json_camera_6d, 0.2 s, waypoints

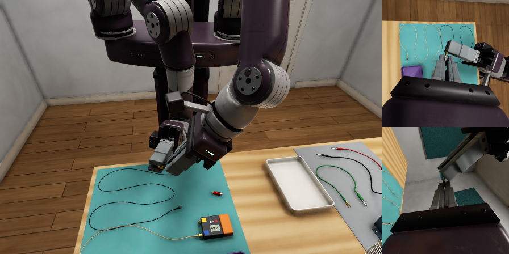R -69 74 467, -19 38 -91, 15 -90 -40, 5. L -30 75 451, -58 61 54, 7 -62 78, 9. Camera 552, 0 -78 -62
{"right": {"position": [-0.069, 0.074, 0.467], "rotation": [0.972, 0.207, -0.113, 0.145, -0.903, -0.404], "gripper": 0.005}, "left": {"position": [-0.030, 0.075, 0.451], "rotation": [-0.809, -0.491, -0.324, 0.067, -0.624, 0.778], "gripper": 0.009}}

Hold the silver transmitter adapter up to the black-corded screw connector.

{"right": {"position": [-0.067, 0.075, 0.468], "rotation": [0.972, 0.207, -0.112, 0.146, -0.903, -0.404], "gripper": 0.000}, "left": {"position": [-0.030, 0.075, 0.451], "rotation": [-0.809, -0.491, -0.324, 0.067, -0.624, 0.778], "gripper": 0.000}}
